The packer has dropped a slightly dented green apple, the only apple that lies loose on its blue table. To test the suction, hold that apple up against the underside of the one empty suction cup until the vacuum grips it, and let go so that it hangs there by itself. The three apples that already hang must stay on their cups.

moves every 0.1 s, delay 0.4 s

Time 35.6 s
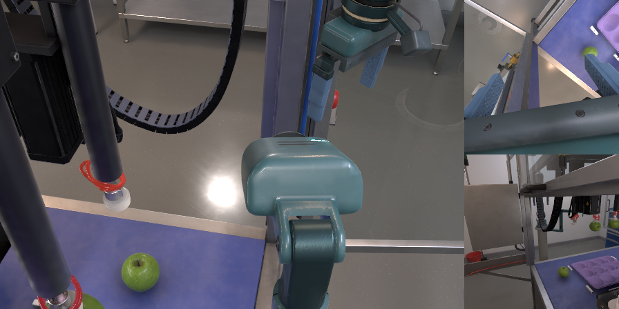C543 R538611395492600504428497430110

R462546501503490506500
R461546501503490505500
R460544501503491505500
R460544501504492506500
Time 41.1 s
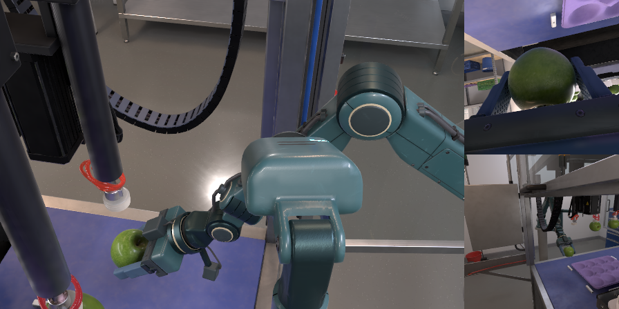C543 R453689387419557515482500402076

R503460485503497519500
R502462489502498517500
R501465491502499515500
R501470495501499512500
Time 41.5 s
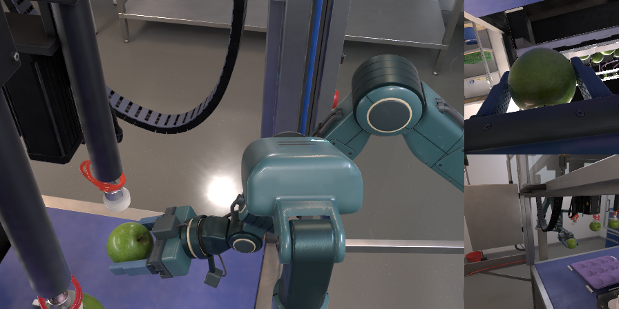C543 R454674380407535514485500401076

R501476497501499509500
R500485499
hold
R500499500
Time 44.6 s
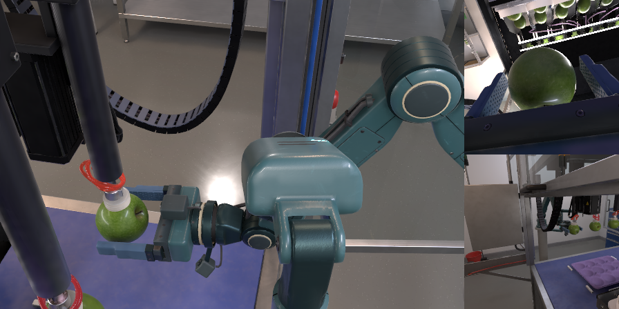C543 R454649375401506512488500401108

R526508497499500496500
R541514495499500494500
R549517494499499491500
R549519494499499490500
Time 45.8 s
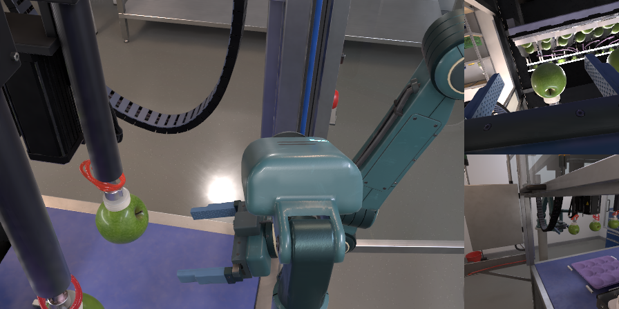C543 R484660371404527510489499401110

R500501500
hold
hold
hold
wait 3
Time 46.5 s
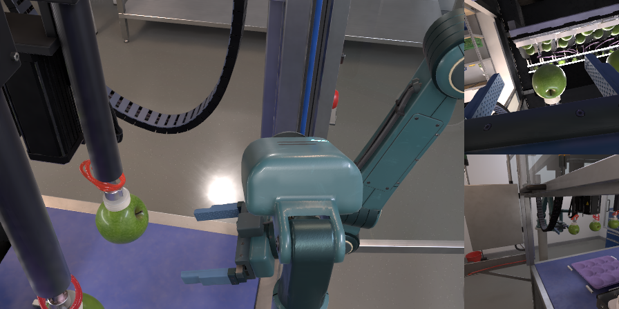C543 R484661371404527510489499401110

hold
hold
hold
hold
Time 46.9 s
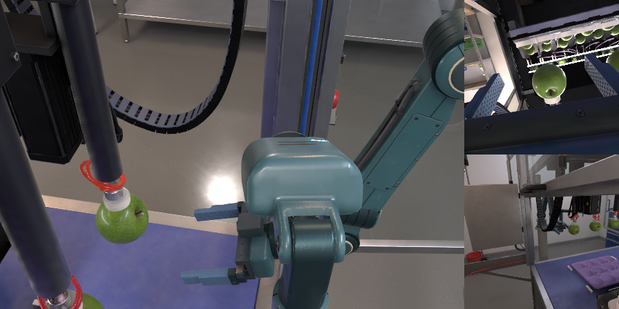C543 R484661371404527510489499401110

hold
hold
hold
hold
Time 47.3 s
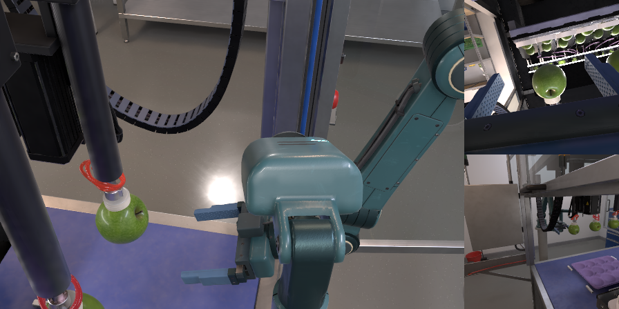C543 R484661371404527510489499401110

done
